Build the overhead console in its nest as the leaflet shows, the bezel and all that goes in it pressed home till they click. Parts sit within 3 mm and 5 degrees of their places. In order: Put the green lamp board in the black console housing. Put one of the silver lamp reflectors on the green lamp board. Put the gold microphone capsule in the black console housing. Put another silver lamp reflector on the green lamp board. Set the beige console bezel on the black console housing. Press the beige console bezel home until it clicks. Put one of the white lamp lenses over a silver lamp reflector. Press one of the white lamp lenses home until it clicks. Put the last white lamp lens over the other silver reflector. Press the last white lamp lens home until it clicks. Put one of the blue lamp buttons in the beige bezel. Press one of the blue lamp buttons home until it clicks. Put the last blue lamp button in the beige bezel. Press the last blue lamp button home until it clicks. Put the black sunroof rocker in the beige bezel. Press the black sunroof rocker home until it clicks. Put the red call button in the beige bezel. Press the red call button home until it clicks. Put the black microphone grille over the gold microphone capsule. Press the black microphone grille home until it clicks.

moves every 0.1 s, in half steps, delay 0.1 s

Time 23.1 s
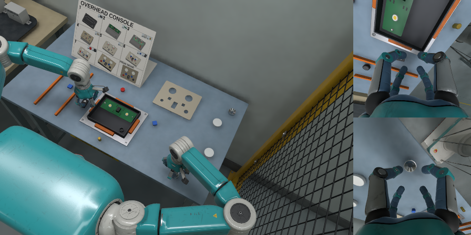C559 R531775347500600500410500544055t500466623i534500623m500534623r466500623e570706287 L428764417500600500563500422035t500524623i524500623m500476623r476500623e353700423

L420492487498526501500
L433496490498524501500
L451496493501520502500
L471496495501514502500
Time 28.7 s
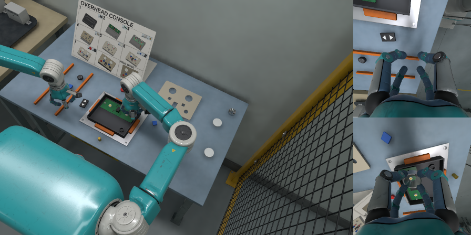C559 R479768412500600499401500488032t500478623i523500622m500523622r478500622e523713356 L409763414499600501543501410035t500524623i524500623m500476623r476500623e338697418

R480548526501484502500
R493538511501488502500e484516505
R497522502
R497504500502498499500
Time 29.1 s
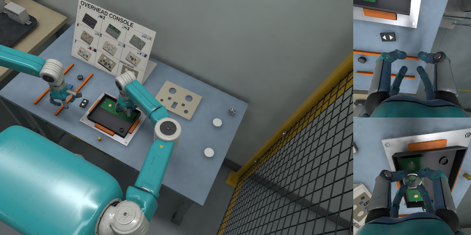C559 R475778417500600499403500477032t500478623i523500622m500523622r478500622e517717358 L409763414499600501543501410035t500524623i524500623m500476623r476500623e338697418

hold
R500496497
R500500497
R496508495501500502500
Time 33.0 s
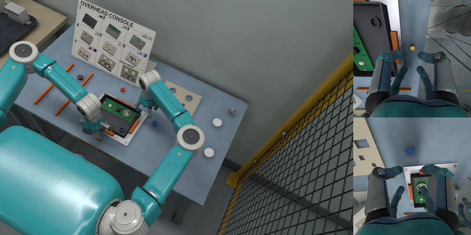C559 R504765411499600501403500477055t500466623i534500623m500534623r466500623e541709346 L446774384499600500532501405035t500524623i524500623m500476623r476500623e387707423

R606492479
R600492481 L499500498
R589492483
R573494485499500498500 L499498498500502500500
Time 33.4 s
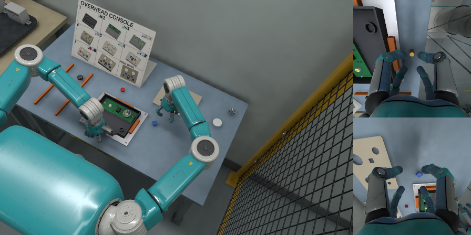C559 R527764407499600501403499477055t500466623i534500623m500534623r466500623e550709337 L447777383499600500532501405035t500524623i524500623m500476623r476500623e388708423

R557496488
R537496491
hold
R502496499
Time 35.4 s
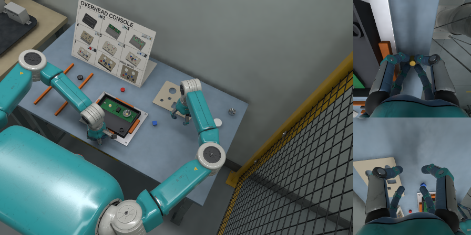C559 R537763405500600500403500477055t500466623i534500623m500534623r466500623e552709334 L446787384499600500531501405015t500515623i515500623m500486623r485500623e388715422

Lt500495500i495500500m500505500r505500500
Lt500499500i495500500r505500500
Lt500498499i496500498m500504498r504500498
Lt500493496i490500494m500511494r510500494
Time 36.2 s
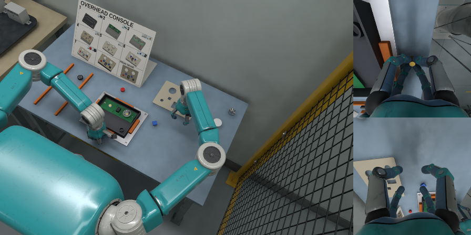C559 R537763405500600500403500477055t500466623i534500623m500534623r466500623e552709334 L446787384499600500531501405008t500512622i511500623m500490623r489500623e388715422

hold
L500482497
L500464497
L499442498
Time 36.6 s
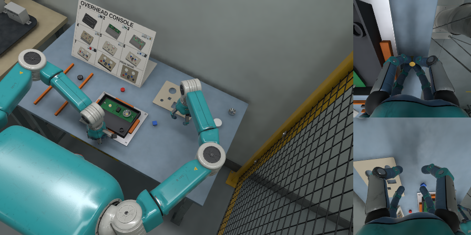C559 R537763405500600500403500477055t500466623i534500623m500534623r466500623e552709334 L447784384499600500531501405008t500512622i511500623m500490623r489500623e388713423

L499432498
L499452498
hold
hold
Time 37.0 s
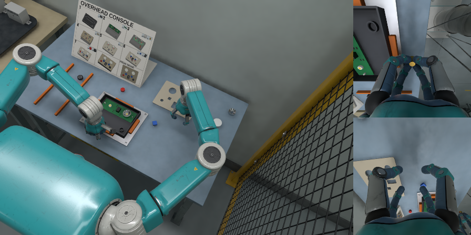C559 R537763405500600500403500477055t500466623i534500623m500534623r466500623e552709334 L446774384499600500531501405008t500512622i511500623m500490623r489500623e387707423

hold
L510478503
L520458509
L543458522
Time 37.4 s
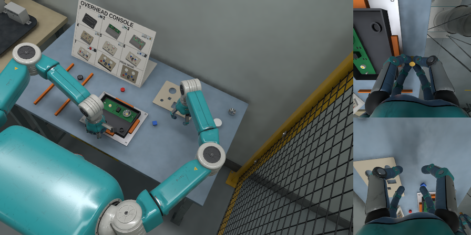C559 R537763405500600500403500477055t500466623i534500623m500534623r466500623e552709334 L449770385499600500531501405008t500512622i511500623m500490623r489500623e388705422

L565472533
L577492539
L574510538500502500500
L559530529
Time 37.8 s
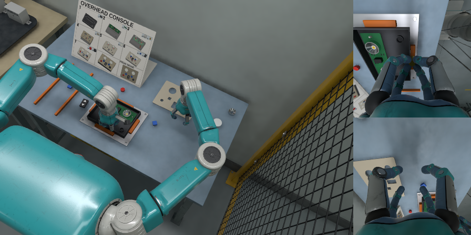C559 R537763405500600500403500477055t500466623i534500623m500534623r466500623e552709334 L464768393499600500530500405008t500512622i511500623m500490623r489500623e398705419

L539544520
L520544509
L507534502
L500518500
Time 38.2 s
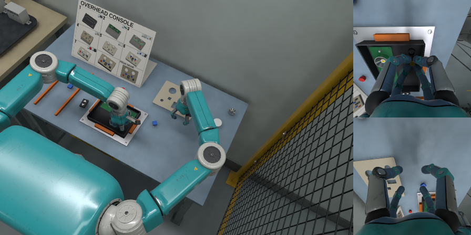C559 R537763405500600500403500477055t500466623i534500623m500534623r466500623e552709334 L470778396499600500530500405008t500512622i511500623m500490623r489500623e402711417

L499504498
hold
hold
L500504497502502499500
L500512497
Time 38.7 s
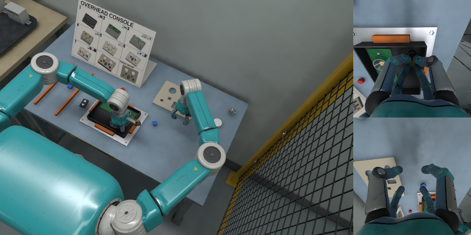C559 R537763405500600500403500477055t500466623i534500623m500534623r466500623e552709334 L470779396499600501530501404008t500512622i511500623m500490623r489500623e402712417

L500516497502500499500
L500514500
L499512498
L499512498
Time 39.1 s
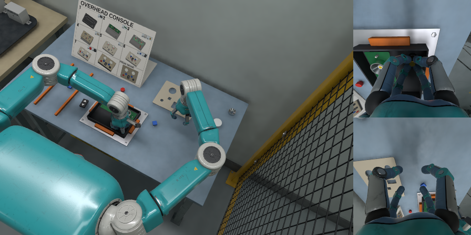C559 R537763405500600500403500477055t500466623i534500623m500534623r466500623e552709334 L470783396500600501530501404008t500512622i511500622m500490623r489500623e403714417

hold
hold
hold
Lt500495497i492501496m500508496r508501496
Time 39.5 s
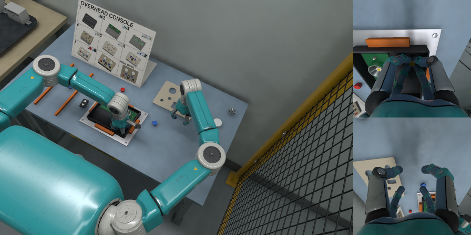C559 R537763405500600500403500477055t500466623i534500623m500534623r466500623e552709334 L470784396500600501530501404008t500512622i511500622m500490623r489500623e403714417

Lt500499500i499500500m500501500r501500500
L499496498t500502500i501500500m500499500r499500500
Lt500503500i502500500m500498500r497500500
Lt500504499i503500499m500497499r496500499
Lt500503500i503500500m500497500
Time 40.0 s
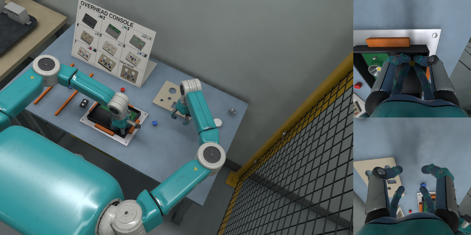C559 R537763405500600500403500477055t500466623i534500623m500534623r466500623e552709334 L470784396500600501530501404013t500514623i513500623m500487623r487500623e403714417

Li503500500m500496500r497500500
hold
Li502500500m500497500r498500501
Lt500501500
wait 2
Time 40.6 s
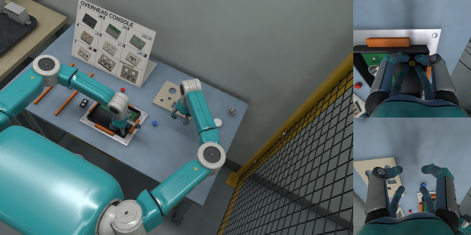C559 R537763405500600500403500477055t500466623i534500623m500534623r466500623e552709334 L470784396500600501530501404022t500518623i517500623m500482623r483500623e403714417

hold
L499486498
L499472498
L499458498
L497448500500498500500t500505500i505500500m500495500r495500500
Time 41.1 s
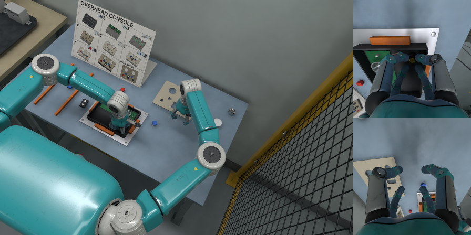C559 R537763405500600500403500477055t500466623i534500623m500534623r466500623e552709334 L470779396500600501530501404022t500518623i517500623m500482623r483500623e402712417

L491442507500490500500t500509500i509500500m500491500r491500500
L478444520500480500500
Re500498500 L454452542500470500500e447466520
L432466562498466501500
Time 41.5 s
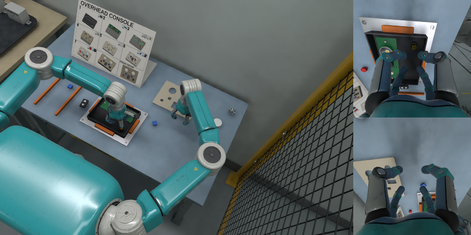C559 R537763405500600500403500477055t500466623i534500623m500534623r466500623e552709334 L465768402500600501543501410038t500526623i525500623m500474623r475500623e395704420

L422478572500464500500
L419488575500464500500
L419494575500464500500
L417494576500464500500
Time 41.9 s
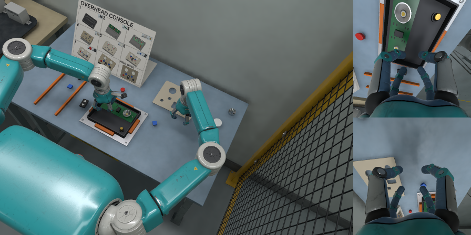C559 R537763405500600500403500477055t500466623i534500623m500534623r466500623e552709334 L448765418500600501566501425040t500527623i526500623m500473623r474500623e376702424

L418492573498464501500
L421492574498464501500
L428494567500464500500
L438494557501466502500
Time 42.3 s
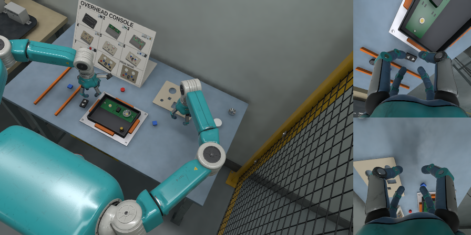C559 R537763405500600500403500477055t500466623i534500623m500534623r466500623e552709334 L431764434500600500584500445040t500527623i526500623m500473623r474500623e359702424

L449494546501470502500
L464496532500478500500
L481496518500488500500
hold
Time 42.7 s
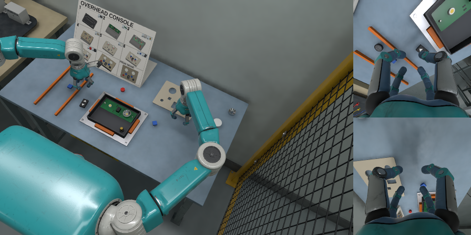C559 R537763405500600500403500477055t500466623i534500623m500534623r466500623e552709334 L423763442499600499592500460040t500527623i526500623m500473623r474500623e353701423

hold
hold
B501500501
B508500510
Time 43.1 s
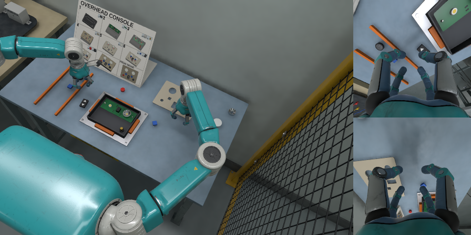C559 R537763405500600500403500477055t500466623i534500623m500534623r466500623e552709334 L423763442499600500592501460040t500527623i526500623m500473623r474500623e354701423

B522501526
L498500504 B535502544
R497502510 B544502555
B548504560
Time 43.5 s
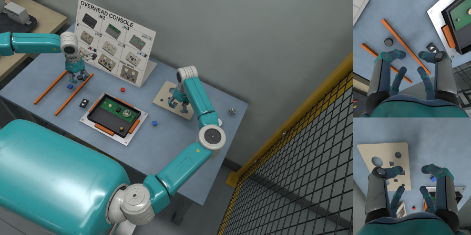C559 R531763431500600500406500465055t500466623i534500623m500534623r466500623e554709362 L412763454499600500596501472040t500527623i526500623m500473623r474500623e346701426

B546505552
B539507533
B527509512
R503494490 L504494492 B513510491
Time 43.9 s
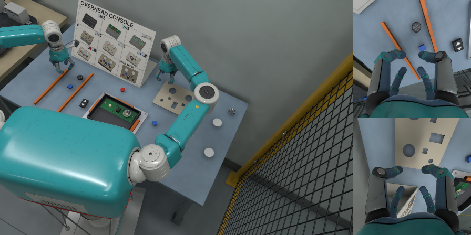C559 R516764463500600499414499450055t500466623i534500623m500534623r466500623e551709398 L396764465499600499599501489040t500527623i526500623m500473623r474500623e335701426

hold
hold
hold
hold
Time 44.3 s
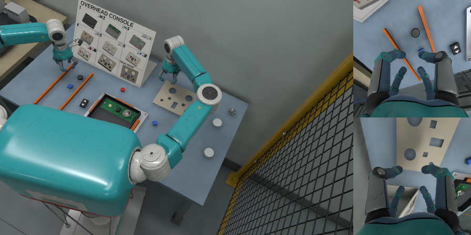C559 R520763459500600500412500453055t500466623i534500623m500534623r466500623e553709394 L401763466499600499599501485040t500527623i526500623m500473623r474500623e338701430

hold
hold
hold
hold
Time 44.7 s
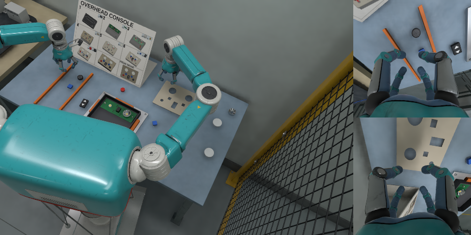C559 R521763459500600500412500453055t500466623i534500623m500534623r466500623e553709394 L401763466499600499599501485040t500527623i526500623m500473623r474500623e338701430

hold
R525498490 B500500500
R551498480
R573498473
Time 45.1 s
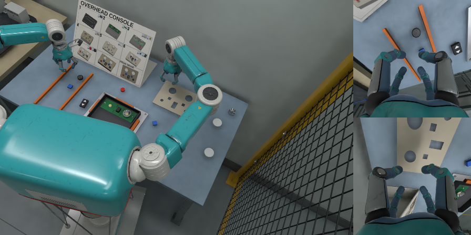C559 R526763457500600500412500453055t500466623i534500623m500534623r466500623e557709391 L400763465499600499599501485040t500527623i526500623m500473623r474500623e338701429

R587500471
R594502471
R596500467
R595500465e539494453
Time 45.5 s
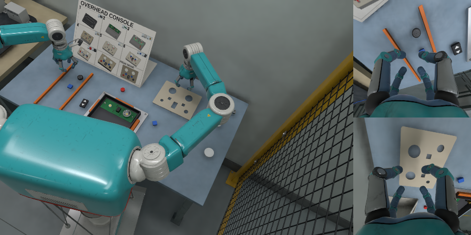C559 R546764451500600500412500453055t500466623i534500623m500534623r466500623e567709381 L401763466499600499599501485040t500527623i526500623m500473623r474500623e338701430

R595500468e535490454
R595500468
R595500468
R595500468
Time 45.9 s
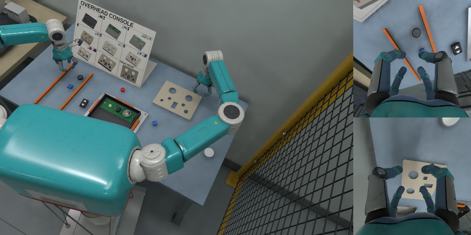C559 R567765444499600500412499453055t500466623i534500623m500534623r466500623e574708372 L401764466499600499599501485040t500527623i526500623m500473623r474500623e338701430

R595500468
R593500469
R595502468
R595510468502500499500
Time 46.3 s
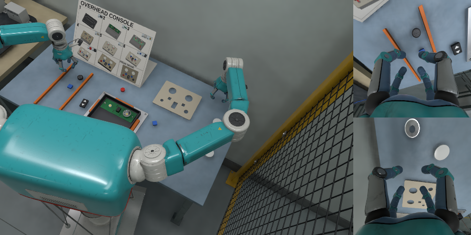C559 R588766438499600500412499453055t500466623i534500623m500534623r466500623e577709366 L401763466499600499599501485040t500527623i526500623m500473623r474500623e338701430

R587518469
R570534475e503514500
R550546483e498518504
R527544492
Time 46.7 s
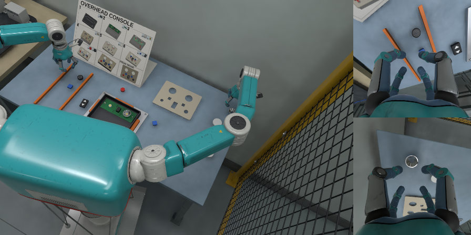C559 R604773433499600500412499453055t500466623i534500623m500534623r466500623e578712365 L401763466499600499599501485040t500527623i526500623m500473623r474500623e338701430

R512538496
R503520498
R500504497
hold
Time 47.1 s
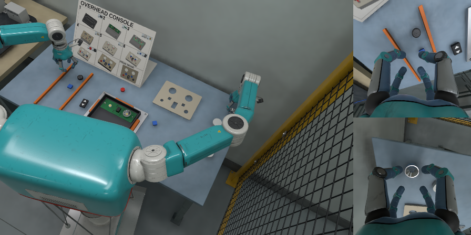C559 R605779432500600500412500453055t500466623i534500623m500534623r466500623e577715366 L401763466499600499599501485040t500527623i526500623m500473623r474500623e338701430

hold
R499518498t500503500i496500500m500496500r503500500
R497536500t500504500i495500500r504500500
R497540500t500504500m500496500
R499532498t500502500i496500499m500497500r503500500
